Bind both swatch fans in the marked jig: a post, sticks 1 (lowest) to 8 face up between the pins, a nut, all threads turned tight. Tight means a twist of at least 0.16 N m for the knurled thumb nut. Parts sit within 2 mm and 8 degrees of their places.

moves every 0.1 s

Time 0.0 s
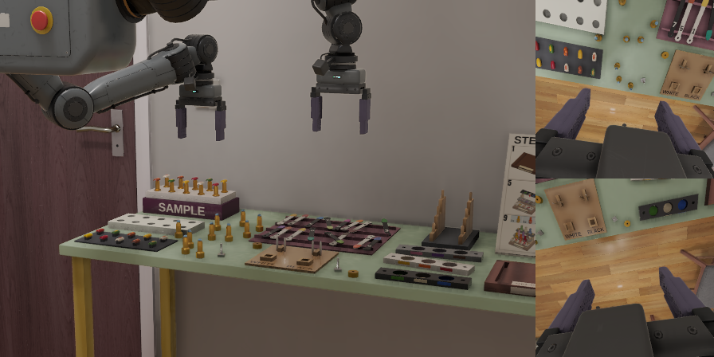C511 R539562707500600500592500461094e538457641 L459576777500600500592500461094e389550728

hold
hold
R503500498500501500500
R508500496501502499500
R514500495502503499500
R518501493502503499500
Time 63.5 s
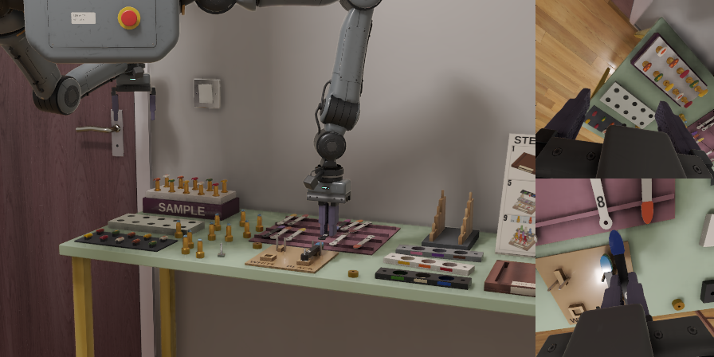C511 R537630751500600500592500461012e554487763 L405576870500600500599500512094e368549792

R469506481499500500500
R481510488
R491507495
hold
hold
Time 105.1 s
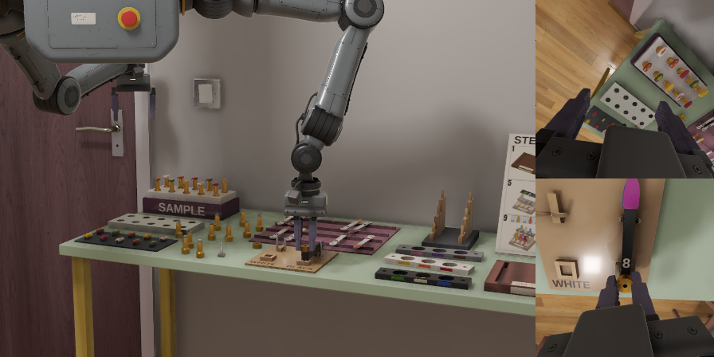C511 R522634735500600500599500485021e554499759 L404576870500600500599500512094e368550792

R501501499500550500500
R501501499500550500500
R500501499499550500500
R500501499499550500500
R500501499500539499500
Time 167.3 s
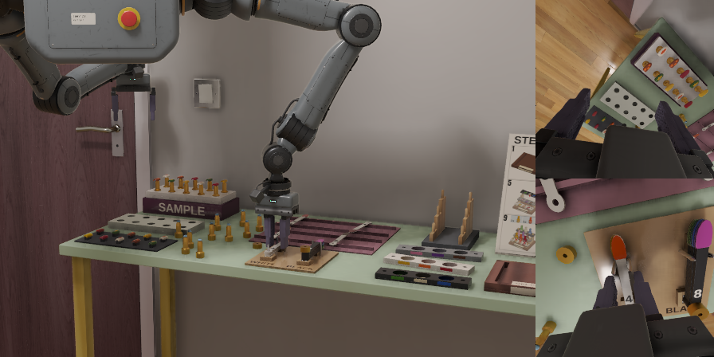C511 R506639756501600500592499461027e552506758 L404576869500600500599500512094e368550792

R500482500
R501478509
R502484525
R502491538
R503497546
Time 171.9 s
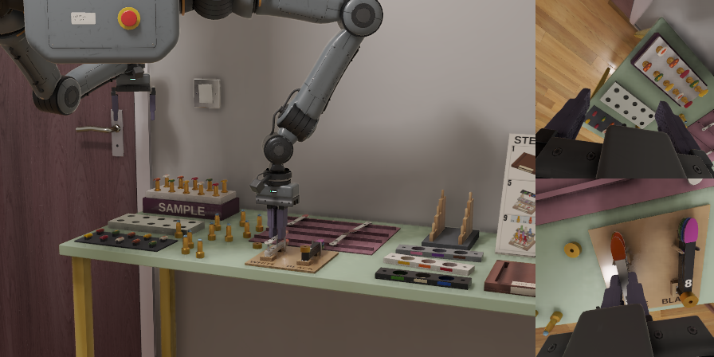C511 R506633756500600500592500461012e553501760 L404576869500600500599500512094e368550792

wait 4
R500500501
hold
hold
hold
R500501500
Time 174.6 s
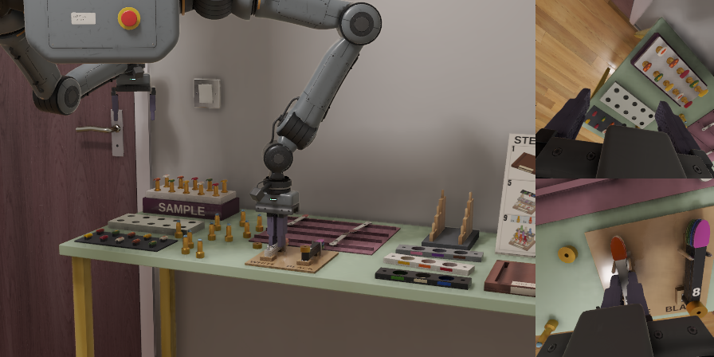C511 R506638756500600500592500461012e553505758 L405576870500600500599500512094e368550792

hold
hold
hold
hold
R500495500
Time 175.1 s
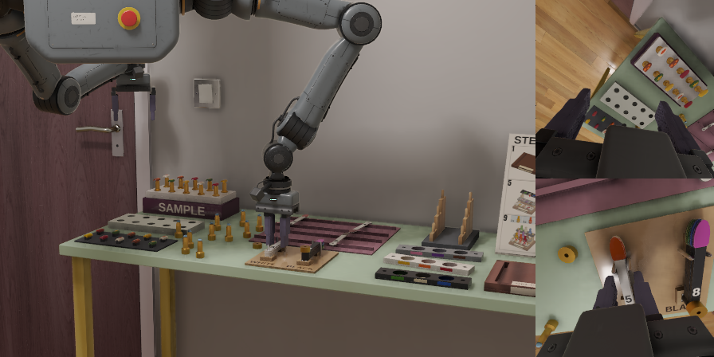C511 R506638756500600500592500461027e553505758 L404576870500600500599500512094e368550792

R500485500
R502481509
R505485524
R508491538
R509496547
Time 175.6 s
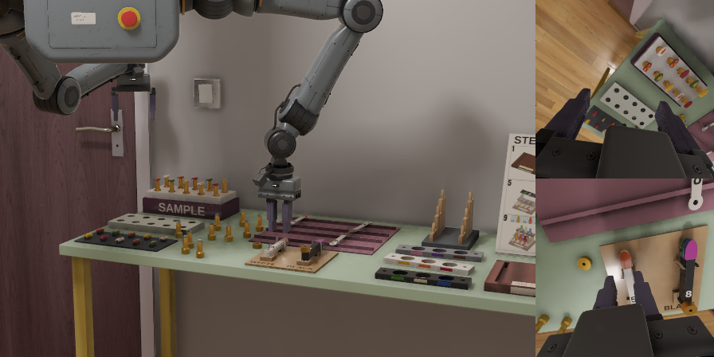C511 R508631766500600500592500461027e554497763 L404576869500600500599500512094e368550792

R510499551500501500500
R510500551
R510500551
R511500551
R510500551500501500500
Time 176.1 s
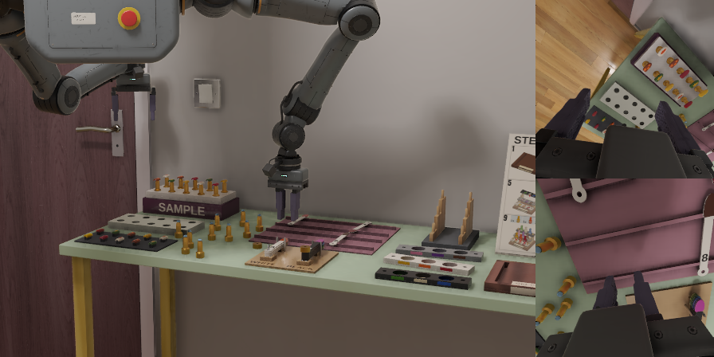C511 R514630794500600500592500460027e553502766 L405576870500600500599500512094e368550792

R510500551
R510500551
R510500551
R510501551
R510503550500501500500
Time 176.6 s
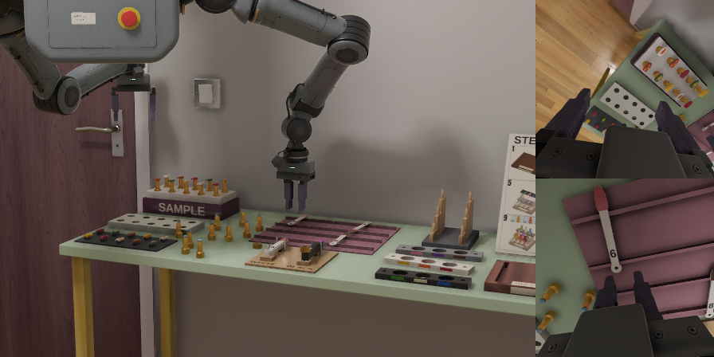C511 R520630823500600500591500459027e548517770 L405576869500600500599500512094e368550792

R508509540
R505516523
R502516509
R501508503
hold
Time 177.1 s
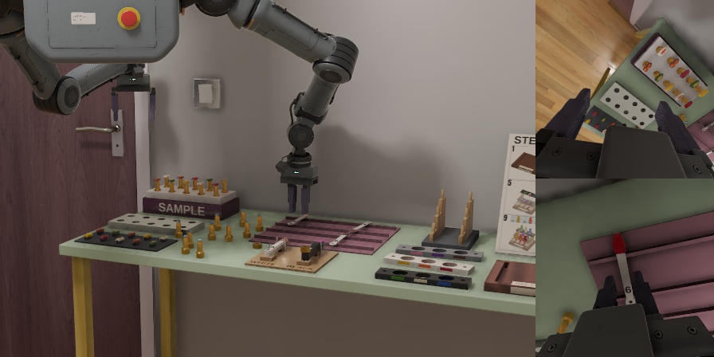C511 R522636835500600500591500458027e541527776 L404576869500600500599500512094e368550792

hold
hold
R500506499
R500511500
R500512500
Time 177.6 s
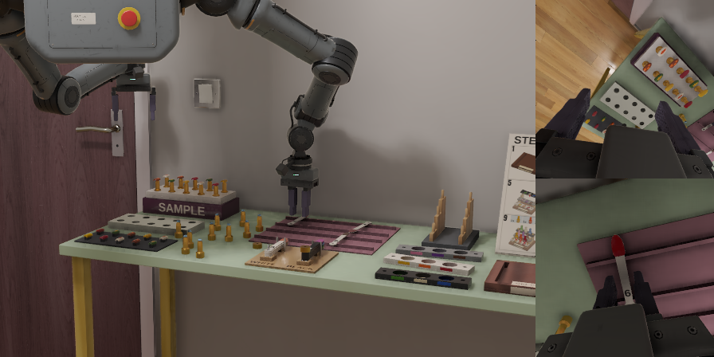C511 R523639835500600500591500458027e540529776 L405576869500600500599500512094e368550792

R500510500
hold
hold
R500500501
hold
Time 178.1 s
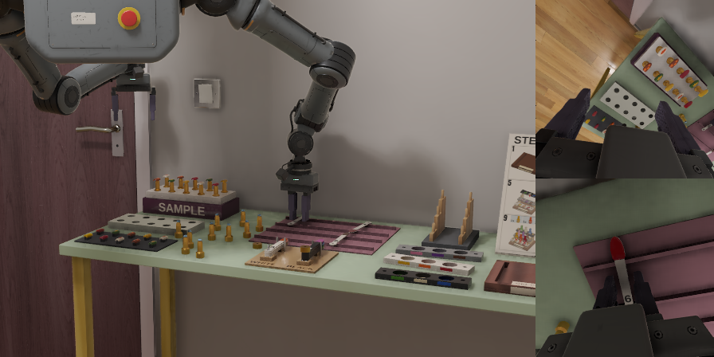C511 R523641835500600500591500458027e539530776 L405576870500600500599500512094e368550792

R499500500500500500482
hold
hold
hold
hold
hold
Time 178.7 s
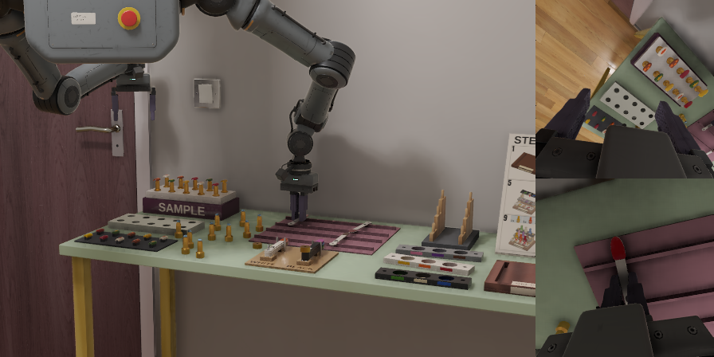C511 R523641835500600500591500458012e539530776 L404576870500600500599500512094e368550792

R500499500
R500490500500500500496
R500479497
R498473485
R495475470
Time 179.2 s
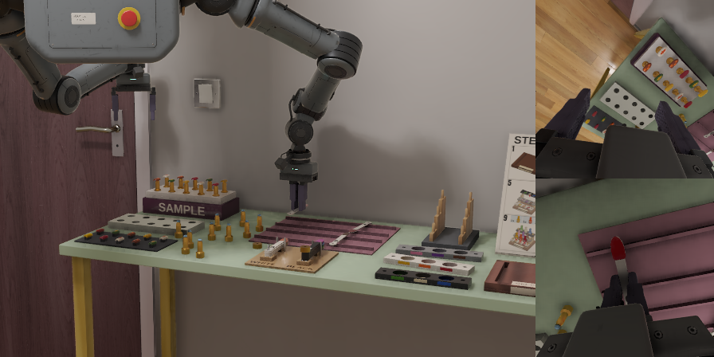C511 R522633833500600501591500458012e544524773 L405576870500600500599500512094e368550792

R492485459
R490495452499499500500
R489500449
R489501450500499501500
R490500450
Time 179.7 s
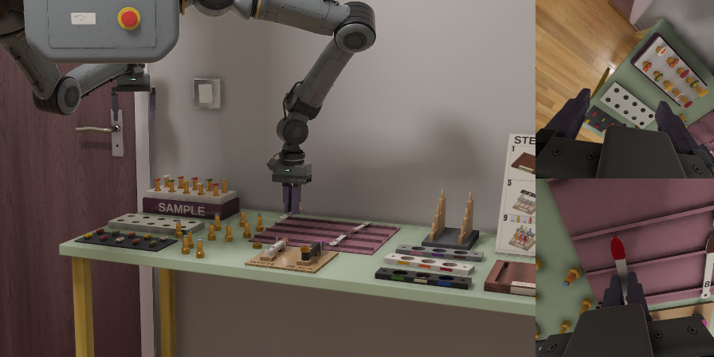C511 R517630807500600500591500459012e551508766 L404576869500600500599500512094e368550792

R490500450500499500500
R490500450
R490500450
R490500450
R490501450500499500500
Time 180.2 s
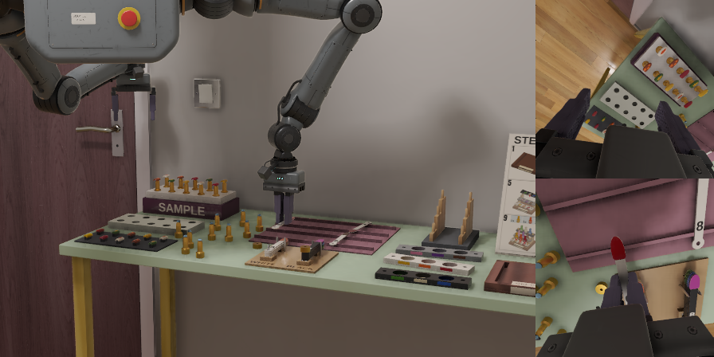C511 R510630776500600500592500460012e553497765 L405576870500600500599500512094e368550792

R490501450
R490501452500499501500
R493506464
R496510479
R498507491
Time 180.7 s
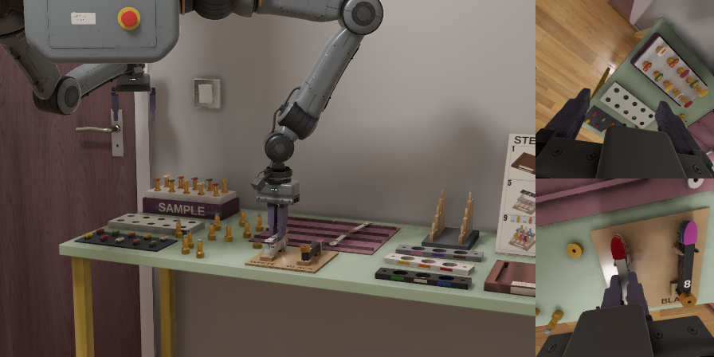C511 R507632757500600500592500462012e554500761 L404576869500600500599500512094e368550792

hold
R500500501500500499500
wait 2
R500500500
hold
R500501500
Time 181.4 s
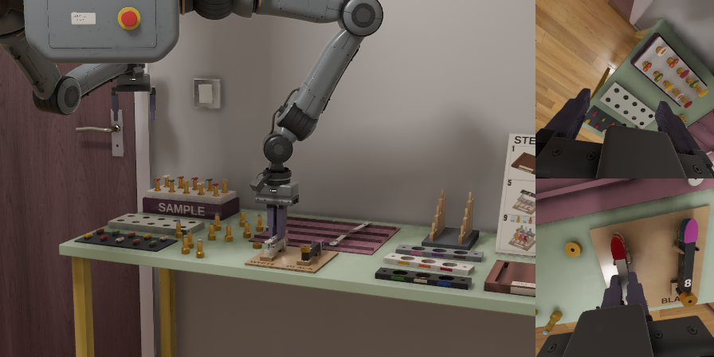C511 R506633756500600500592500461012e553501760 L404576870500600500599500512094e368550792

R500502500
R500504500
R500505500
R500507500
R500510500
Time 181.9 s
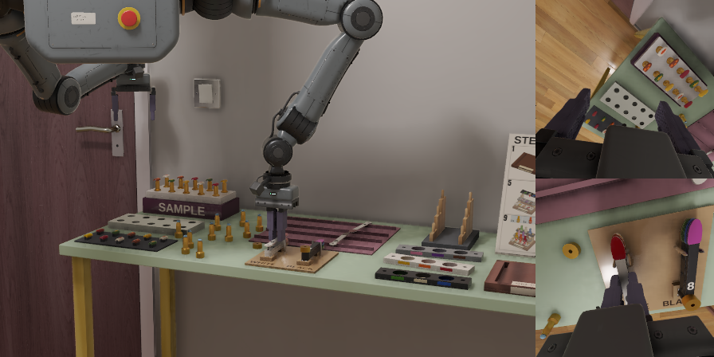C511 R506635756500600500592500461012e553503758 L404576870500600500599500512094e368550792

R500509500
hold
hold
hold
R500500500501500500515
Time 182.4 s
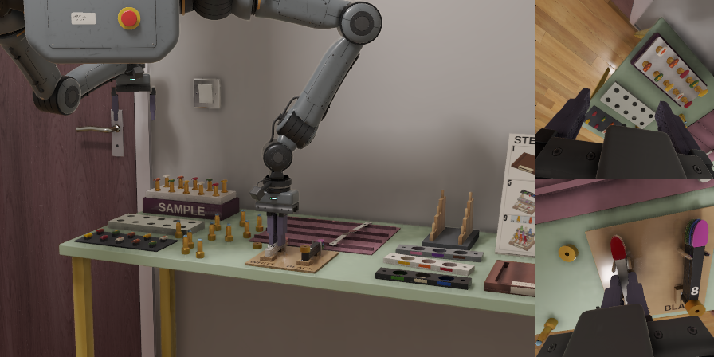C511 R506637756500600500592500461012e553505757 L405576870500600500599500512094e368550792

hold
hold
hold
R500499500
R500491500
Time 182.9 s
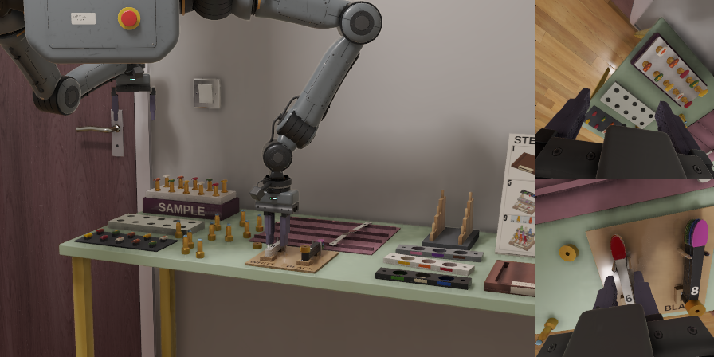C511 R506637756500600501592500461027e553505757 L404576869500600500599500512094e368550792

R502483502500498500500
R510484510500483500500
R519489519500467500500
R526494528500457500500
R531498531499452500500
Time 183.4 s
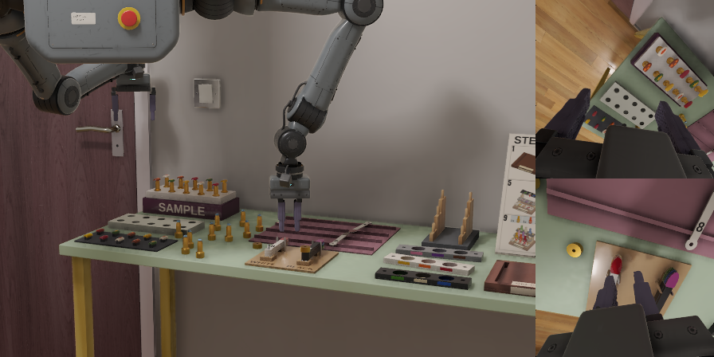C511 R514630764500600501600500505027e554494765 L405576869500600500599500512094e368550792

R533500533500451500500
R533500533500451500500
R533500532500450499500
R533500533500450499500
R532500533500450500500
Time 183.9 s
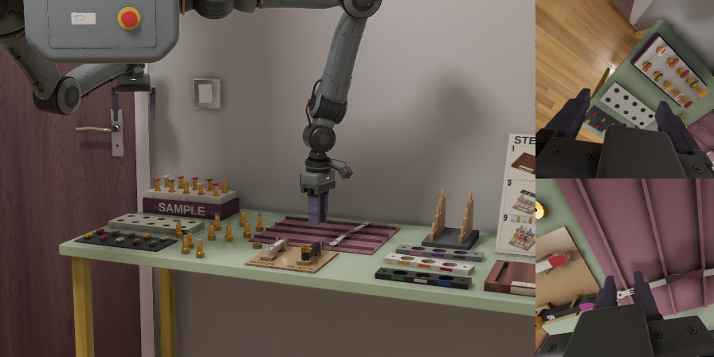C511 R534630784500600500545500589027e553489769 L404576869500600500599500512094e368550792

R532500533500450500500
R533500532500450499500
R533501532500450499500
R532501533500450500500
R532500532500451500500
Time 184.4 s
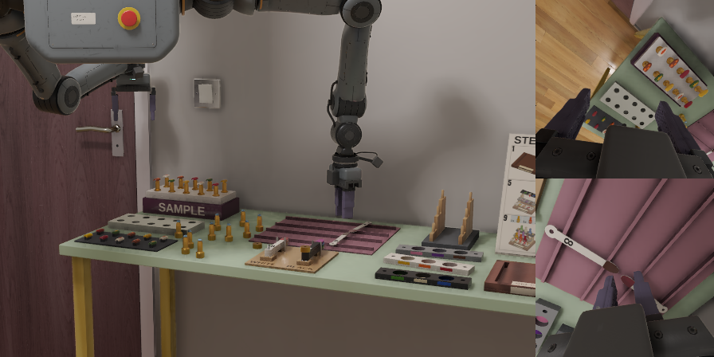C511 R553631803500600500452500588027e553493768 L404576870500600500599500512094e368550792

R531502532501452500500
R529506529501454499500
R520512520500471499500
R510517510500490500500
R503513503500498500500
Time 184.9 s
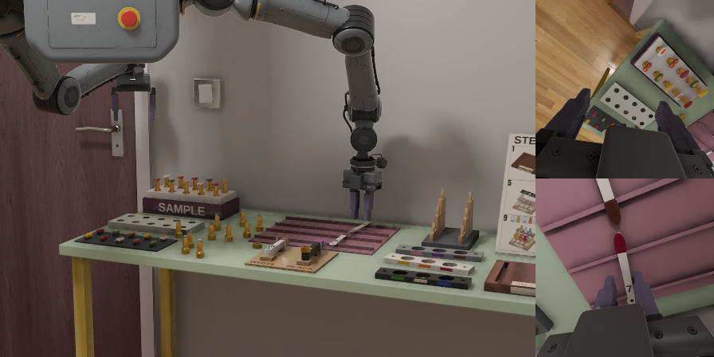C511 R563636813499600500414499551027e551510766 L404576870500600500599500512094e368550792

hold
hold
R500500500
R499501500
R499505500
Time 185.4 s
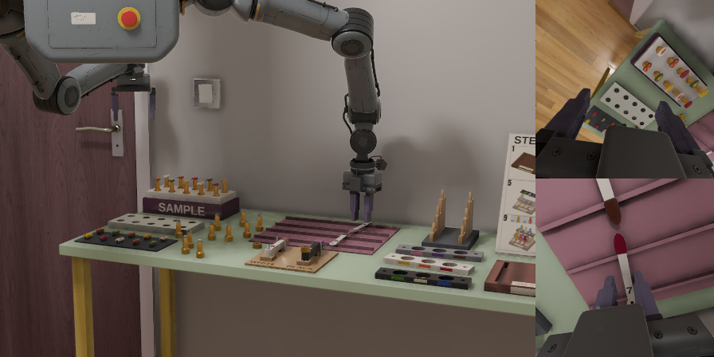C511 R564637814500600500414500551027e550511766 L404576870500600500599500512094e368550792

R498509501
R498511500
R499510500
R500506500
hold
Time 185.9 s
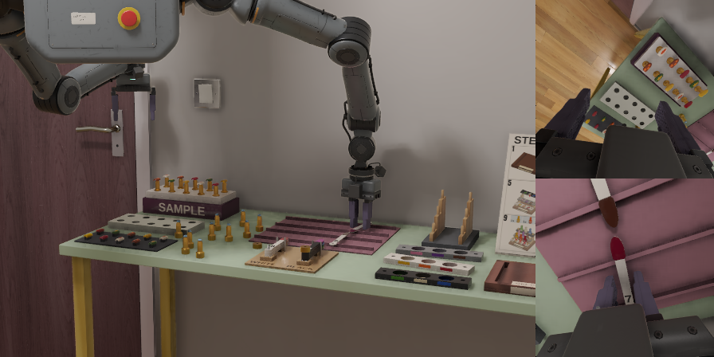C511 R563641814500600500414500551027e549516766 L404576870500600500599500512094e368550792

hold
R500500500500499500482
hold
hold
hold
hold
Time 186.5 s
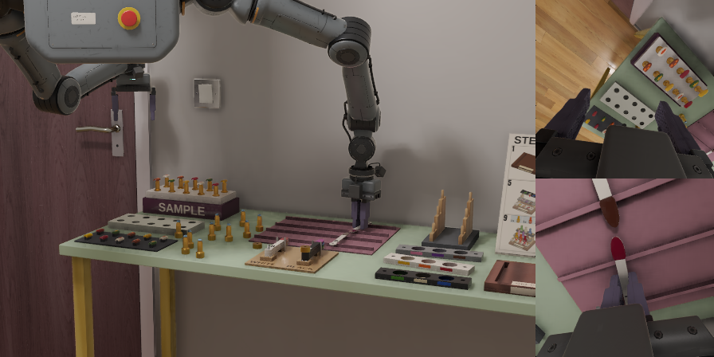C511 R563641814500600500414500551012e549516766 L404576870500600500599500512094e368550792

hold
R500498500500500500496
R501489500
R500478498500502500500
R492474490500517500500
R480476480500534500500
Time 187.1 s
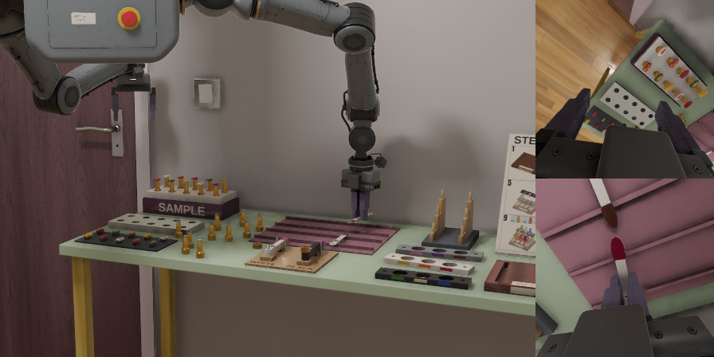C511 R562633812500600500420500560012e552506766 L405576870500600500599500512094e368550792

R471485472500543500500
R468495469500548501500
R466500466500551501500
R466500464500554501500
R465500464500555500500
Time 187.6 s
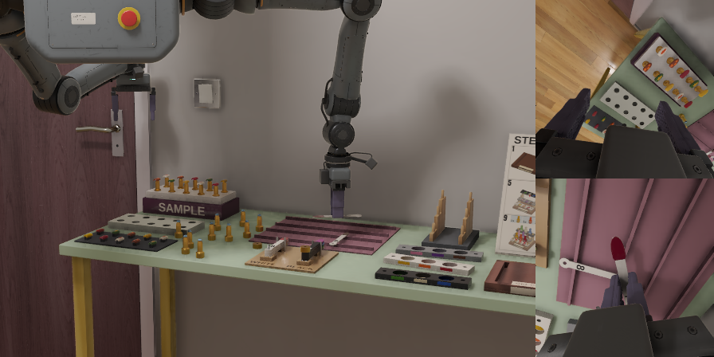C511 R546630796500600500489500599012e553489770 L404576869500600500599500512094e368550792

R465500464500555500500
R465500465500555501500
R465500465500555501500
R465501464500555500500
R465501464500555500500
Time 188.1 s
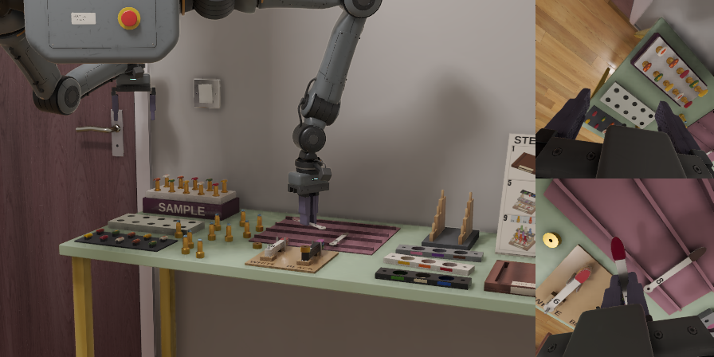C511 R526630776500600500582500558012e554490768 L405576870500600500599500512094e368550792

R465500464500555500500
R465500464500554500500
R471504470500544501500
R480509479500528501500
R489509489500514500500
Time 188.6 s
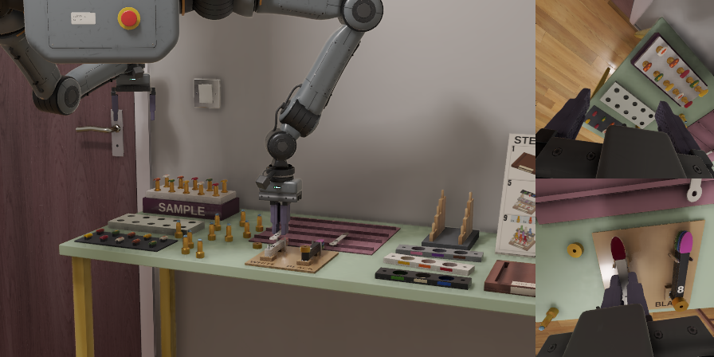C511 R507632757500600500594500465012e554499761 L404576869500600500599500512094e368550792

hold
R500501500500501500500
hold
hold
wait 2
R500499501
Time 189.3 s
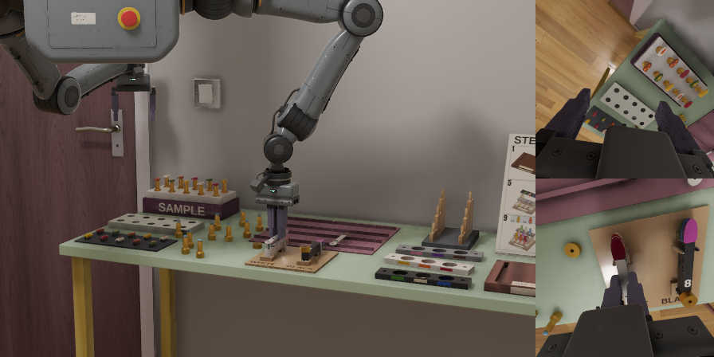C511 R506633756501600500592499461012e553501760 L405576869500600500599500512094e368550792

hold
hold
R500501500
R500502500
R499503501500499500500
R499504501
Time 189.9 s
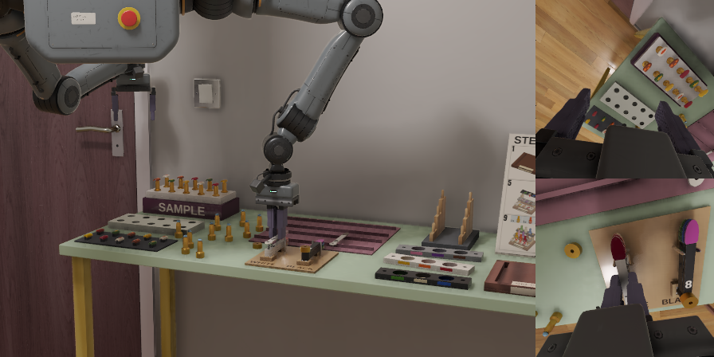C511 R506633757501600500592499462012e553501760 L405576869500600500599500512094e368550792

R500506500
R501507500
R500508500
hold
hold
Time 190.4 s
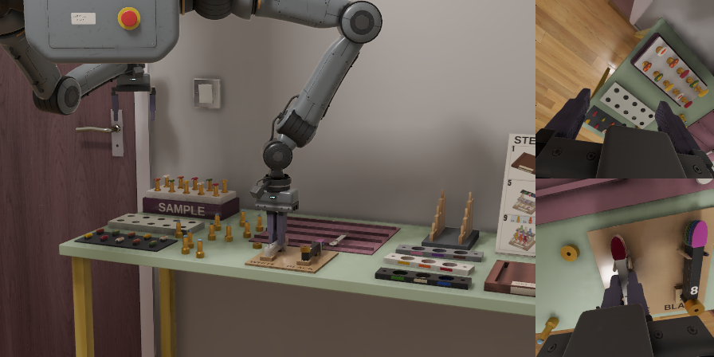C511 R506637757501600500592499462012e553504758 L405576870500600500599500512094e368550792

hold
R500500500500500500515
hold
hold
hold
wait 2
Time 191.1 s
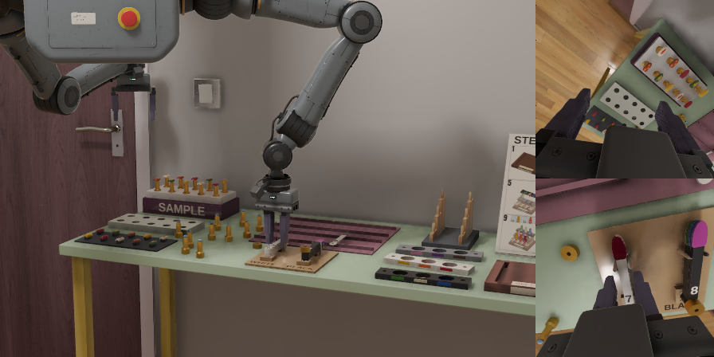C511 R506637757501600500592499462027e553504758 L404576870500600500599500512094e368550792

R500499500
R500493500
R502486501
R511485507
R520489514
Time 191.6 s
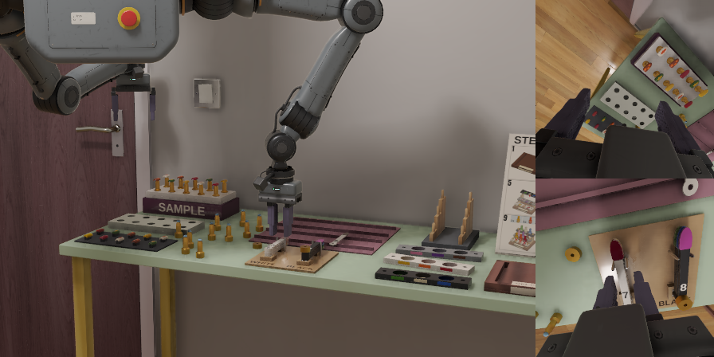C511 R509631759501600500592499462027e554499761 L404576869500600500599500512094e368550792

R529494520
R536498525
R539500527
R539500526
R538500526
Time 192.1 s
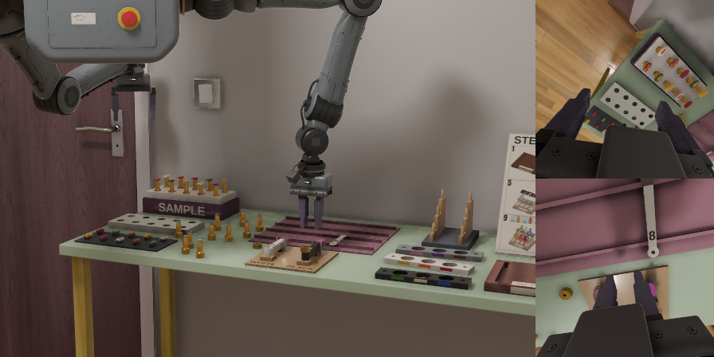C511 R530630772500600500592500462027e553489768 L404576869500600500599500512094e368550792

R538501526
R537503526
R534507524
R522513515
R510516506500500501500
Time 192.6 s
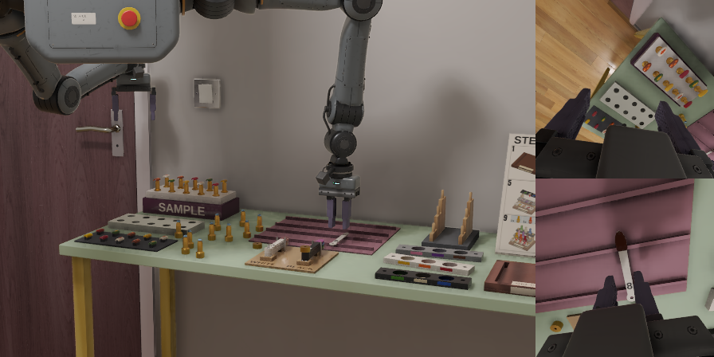C511 R546635784500600500592500462027e554490768 L405576870500600500599500512094e368550792

R503511501
hold
R500500501500500499500
R500500500
hold
hold
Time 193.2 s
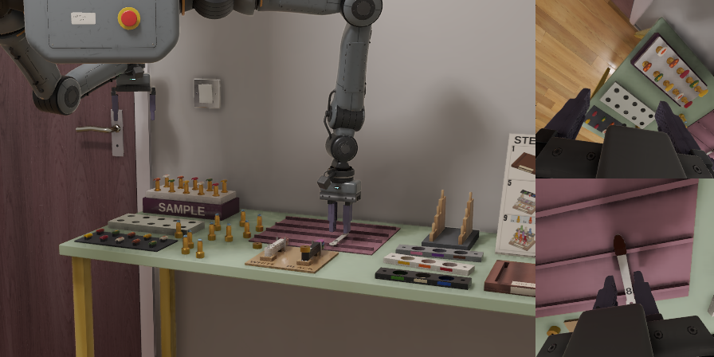C511 R547636784500600500592500462027e554494766 L404576870500600500599500512094e368550792

hold
R500505499
R500511498
R500512499
R500510500
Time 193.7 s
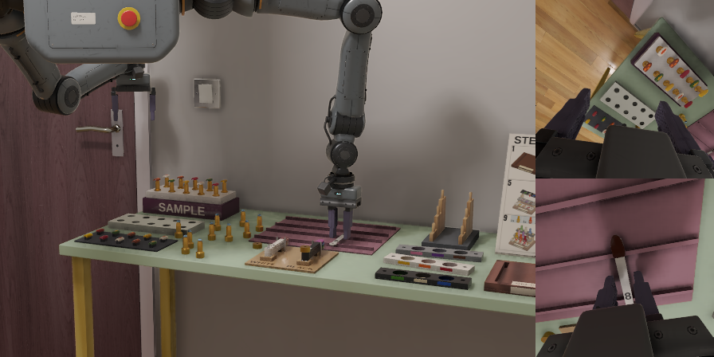C511 R547641783500600500592500462027e553498765 L404576869500600500599500512094e368550792

R500505501
hold
R500500500
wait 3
R500500500500500500482
hold
hold
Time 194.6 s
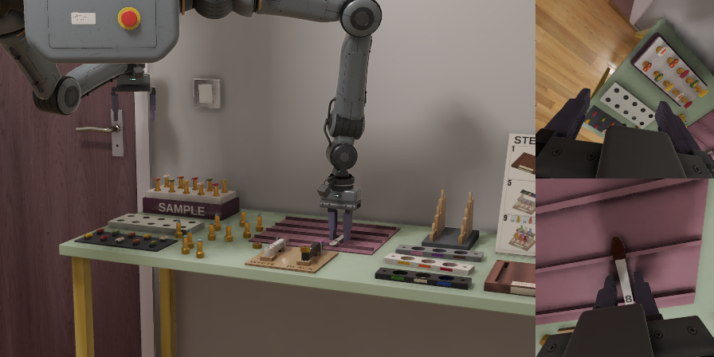C511 R547642784500600500592500462025e553499764 L404576870500600500599500512094e368550792

hold
hold
hold
R500494500500500500496
R500483500
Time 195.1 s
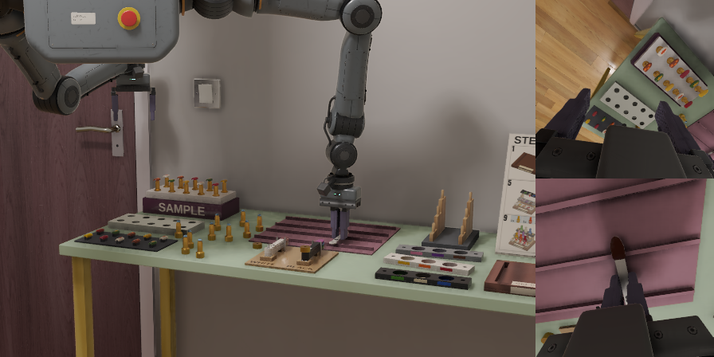C511 R547639783500600500592500462012e553498764 L404576869500600500599500512094e368550792

R493475495
R480473486
R467480477
R459491473
R456499471
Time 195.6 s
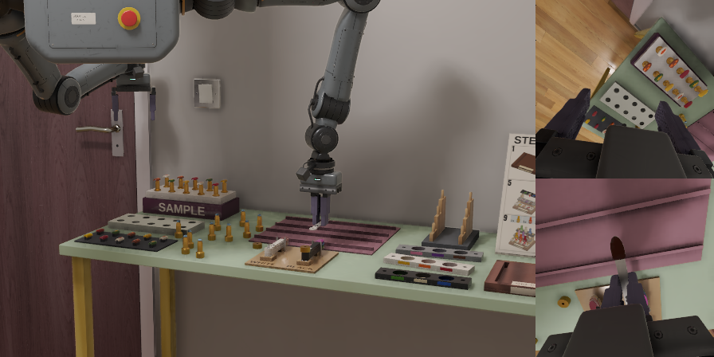C511 R531629773500600500592500462012e553487770 L405576870500600500599500512094e368550792

R456501470
R456500471
R456500470
R463504475
R474509483
